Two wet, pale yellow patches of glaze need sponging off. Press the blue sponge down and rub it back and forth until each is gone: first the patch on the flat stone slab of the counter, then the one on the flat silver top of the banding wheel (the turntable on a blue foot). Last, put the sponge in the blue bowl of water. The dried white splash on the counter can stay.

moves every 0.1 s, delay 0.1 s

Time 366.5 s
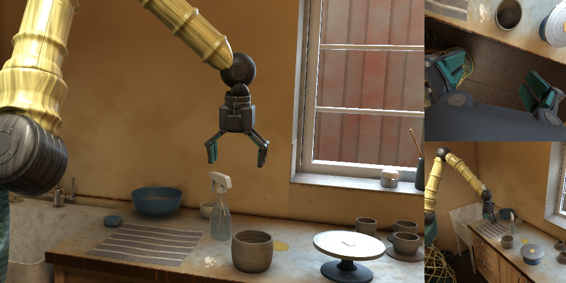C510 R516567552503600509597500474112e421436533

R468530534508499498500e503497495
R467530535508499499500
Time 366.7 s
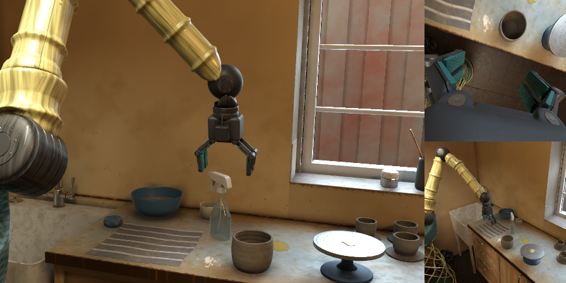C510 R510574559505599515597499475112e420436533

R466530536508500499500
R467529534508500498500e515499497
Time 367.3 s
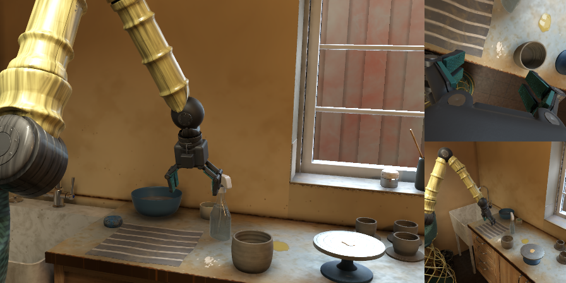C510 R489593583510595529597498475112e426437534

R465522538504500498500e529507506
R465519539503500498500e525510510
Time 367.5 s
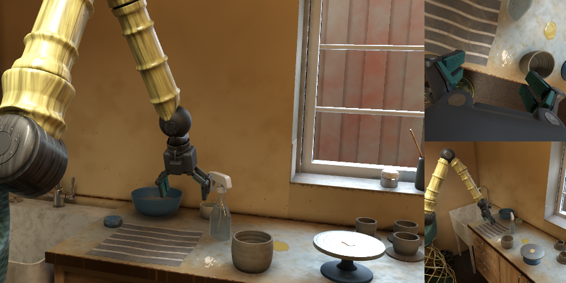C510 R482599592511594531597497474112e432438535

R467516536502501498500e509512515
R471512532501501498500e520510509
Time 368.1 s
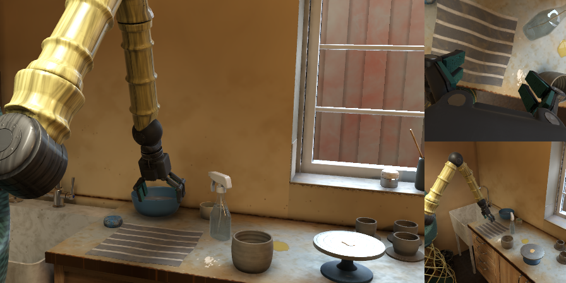C510 R463608614515593532596494473112e446446542

R460508542498501500500
R460506541497500501500
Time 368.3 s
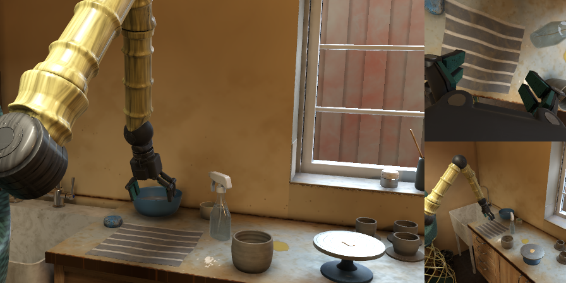C510 R455610624516594530596493472112e451450545

R461504540497500502500
R461504540496500503500e512529523
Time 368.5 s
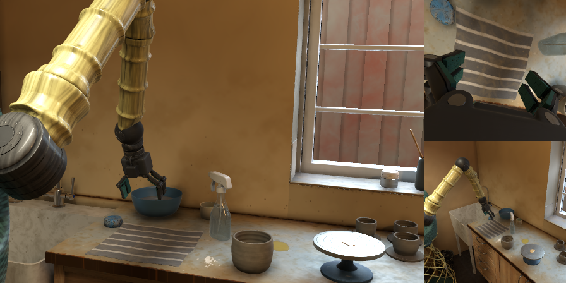C510 R445611635515595527596493472112e455459553

R460504541495500503500e513532525
R461505541493500505500e515539527
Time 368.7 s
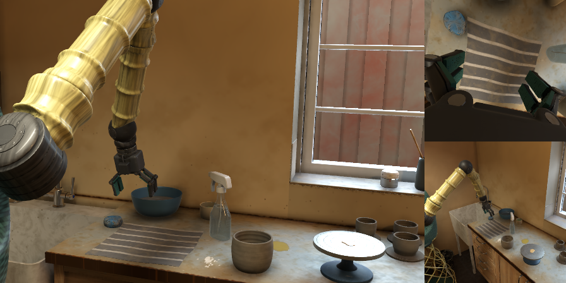C510 R438612642514596524596494472112e456462555

R461505540490500507500e516546529
R463509540488500507500e510553532
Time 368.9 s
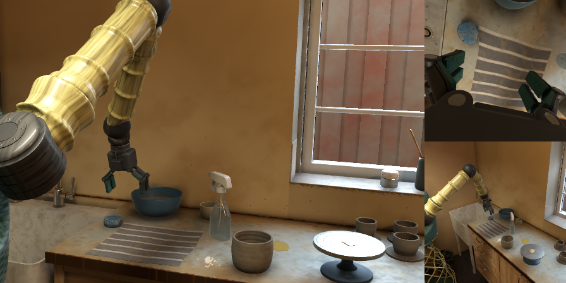C510 R428613653508598515596496472112e461476565

R465513540487500507500
R470519535490500505500
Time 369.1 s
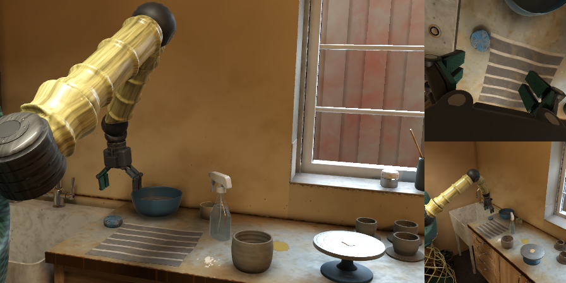C510 R422615660504600508596498472112e462482568

R476523528495500503500
R485520517
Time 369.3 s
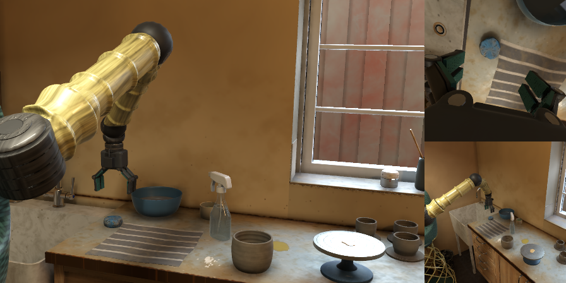C510 R417619668501600500596499472112e459493576

R494513508500500501500
R499506503
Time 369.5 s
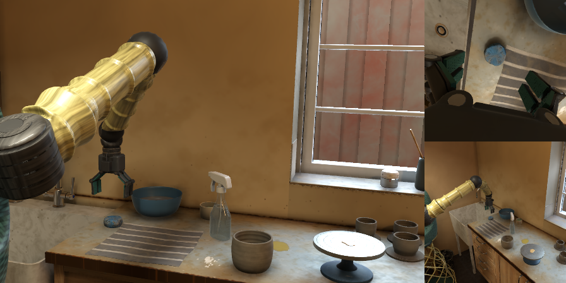C510 R414623671500600499596500472112e456500580

hold
hold
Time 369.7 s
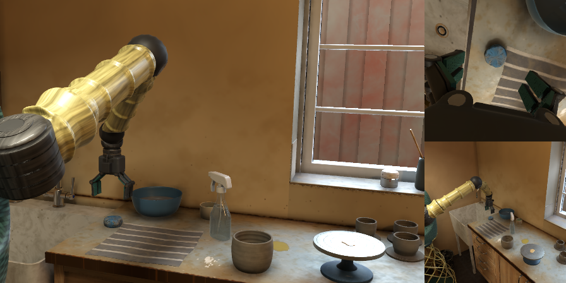C510 R414624672500600499596500472112e456501581

hold
R500509501501500500491
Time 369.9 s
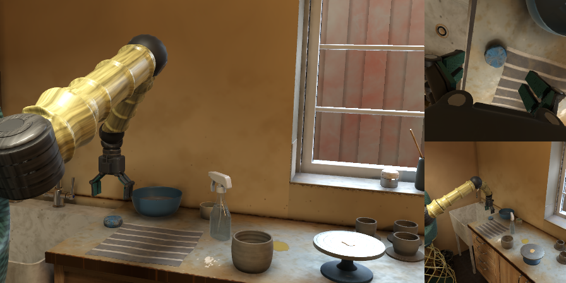C510 R414624672500600500596500472112e456501581

R501520503500500500483
R501531503e498522508
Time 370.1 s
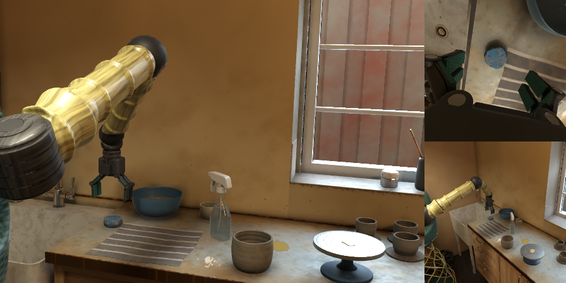C510 R414629672500600500596500472098e455504582

R500536502500500500487e498524508
R500533500e498521507
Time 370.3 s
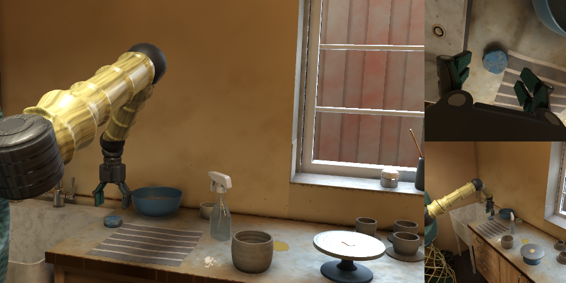C510 R414635673500600499596500472092e455507583

R500524499e498515505
R499515499e498509503
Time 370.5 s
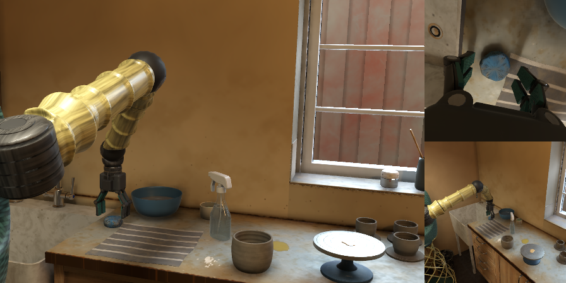C510 R415641673500600499596500472085e454512585

R499511499e499507502
hold
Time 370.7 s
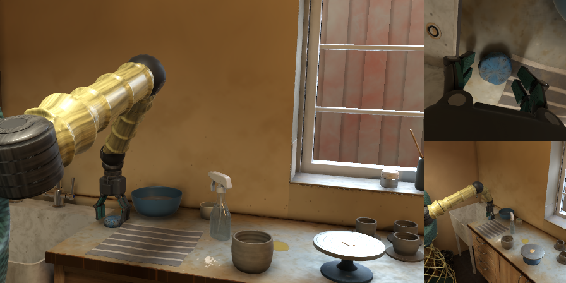C510 R414645673500600499596500472085e454515586

R500501500
R500499500501500500460
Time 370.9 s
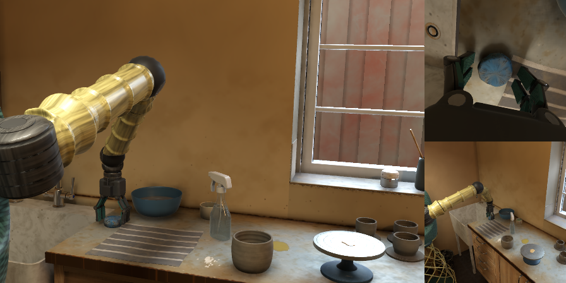C510 R414645673500600500596500472085e454515586

R500500500500500500460
R500500500500500500460
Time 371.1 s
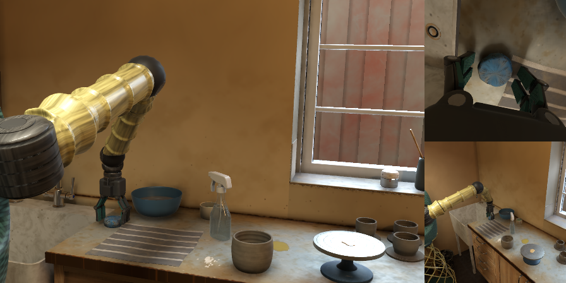C510 R414645673500600500596500472080e454515586

R499500500500500500472
hold
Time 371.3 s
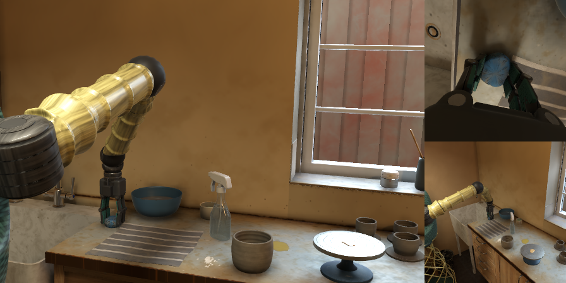C510 R414645673500600500596500472043e454515586

hold
R500499500
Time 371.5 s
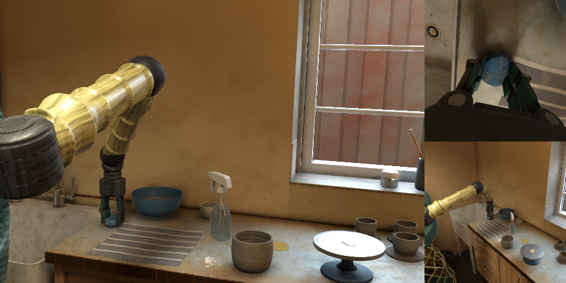C510 R414645673500600500596500472043e454515586

R501492500
R502483499
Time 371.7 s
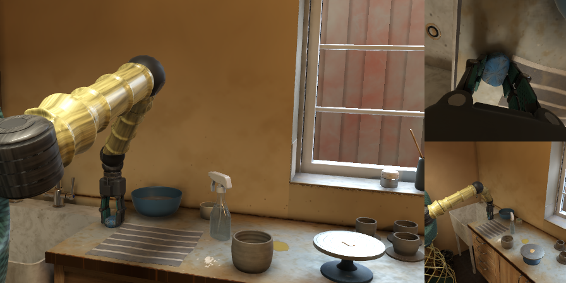C510 R415644673500600500596500472043e454514585

R504475499
R506473498
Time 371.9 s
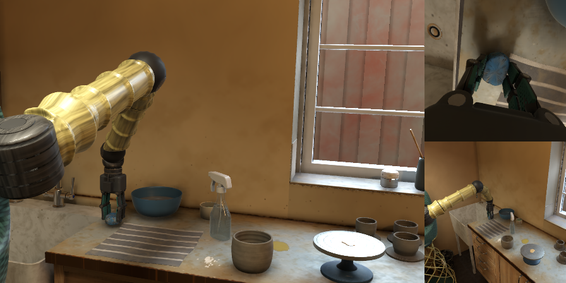C510 R415639672500600500596500472043e455510584

R506480499e508488494
R504490499e506495496
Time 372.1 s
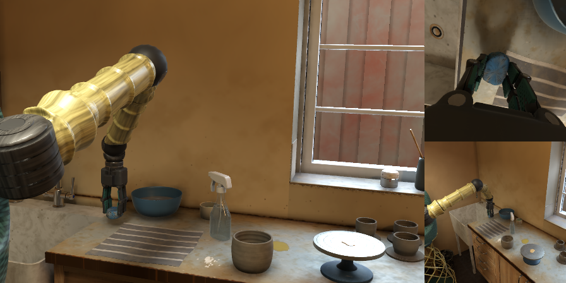C510 R417634672500600500596500472043e456507582

R502496500e503498498
Re501499499
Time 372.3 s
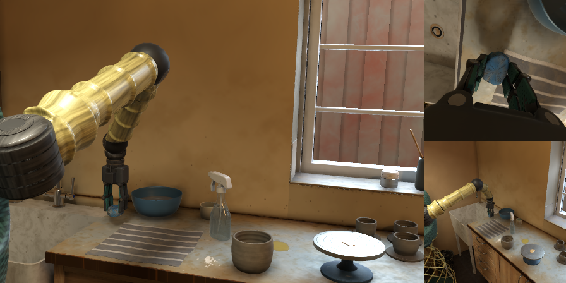C510 R417633672500600500596500472043e457507582

hold
hold
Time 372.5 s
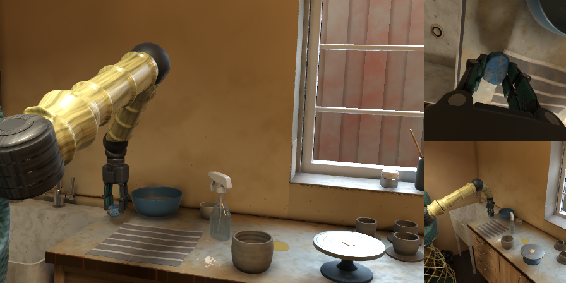C510 R417633672500600500596500472043e457506582

hold
R507494495
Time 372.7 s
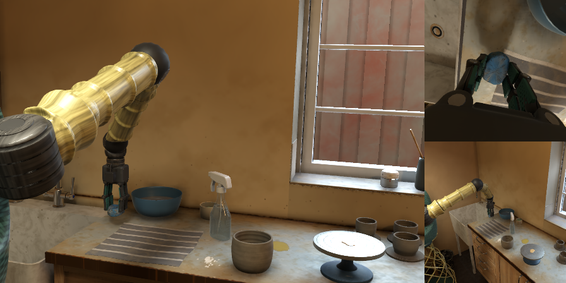C510 R417633672500600500596500472043e457507582

R516487489
R529482481500501500500
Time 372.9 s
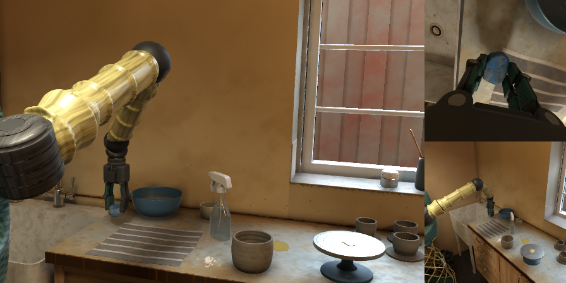C510 R419631671500600500596500472043e458505581

R538482475500502500500e531477479
R542483473500503500500e536478475
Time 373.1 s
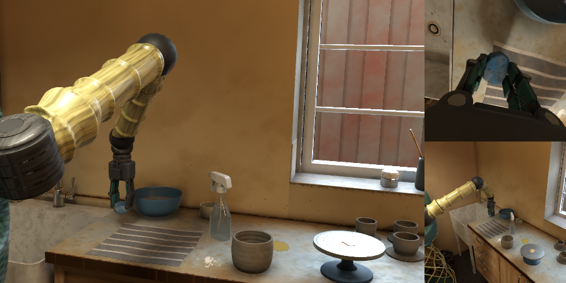C510 R426627666500600500596500471043e462500578

R543485473499503500500e534479474
R544486472499504500500e532480473
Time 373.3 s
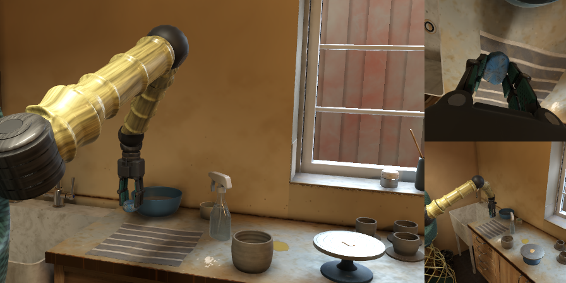C510 R437623658500600501595501468043e474493569

R544486471499505499500e531481472
R544487471499506499500e530483471
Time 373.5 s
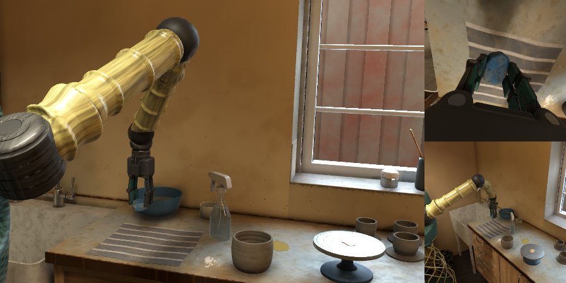C510 R447620651500600500594500465043e480489562

R544488472499506500500
R544488473500506500500
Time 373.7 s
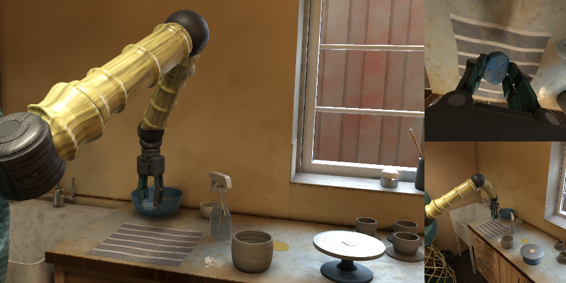C510 R454618646500600500592500462043e483487559

R545488473500507500500e528486468
R545489472499508500500e528490468
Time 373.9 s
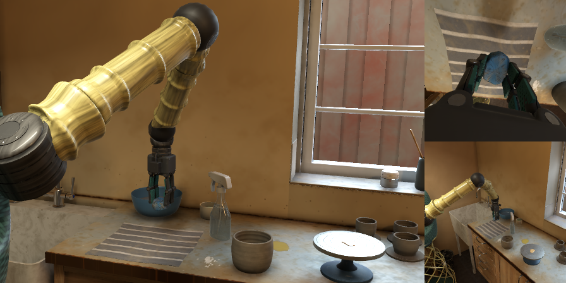C510 R464615640500600501590501457043e489483552

R545489472499508500500e526491468
R544490473499507499500e524491468
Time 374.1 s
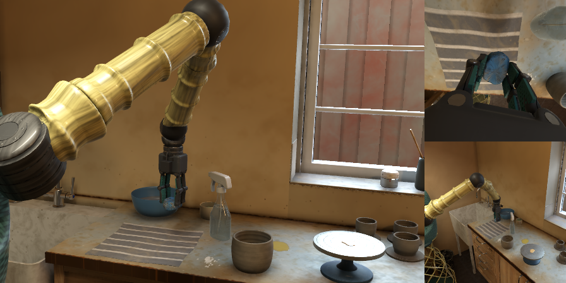C510 R473613633499600501588501452043e495481544

R545490474499507499500e523492468
R545491474499508500500e522494468
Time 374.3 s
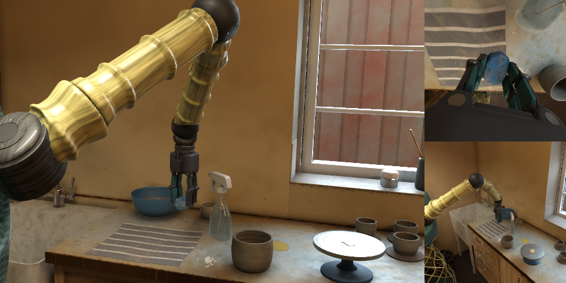C510 R486611626500600500584500446043e503478533

R546491476500508500500e522496468
R547494477500507499500e521500470
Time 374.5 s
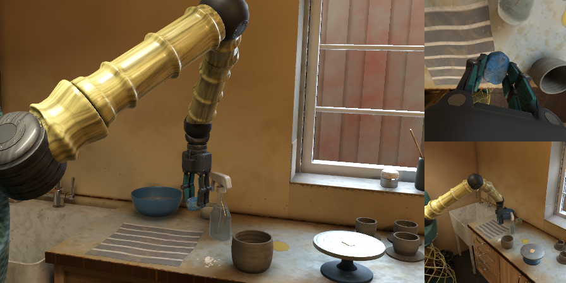C510 R496609620499600501581501441043e508477526

R548496480499507499500e519503473
R550499488499507500500e517508480
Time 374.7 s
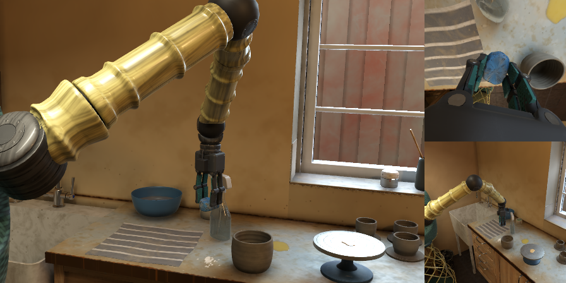C510 R504608616500600501578501438043e511477522

R552502497500507500500e516512488
R551505508500506499500e513517498
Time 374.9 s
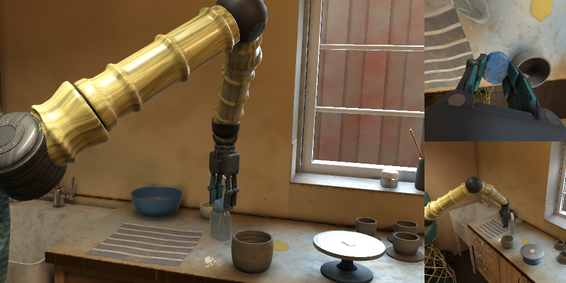C510 R515608613499600500575501434043e514479517

R549507516499505499500e509521508
R546512522499504499500e507526516
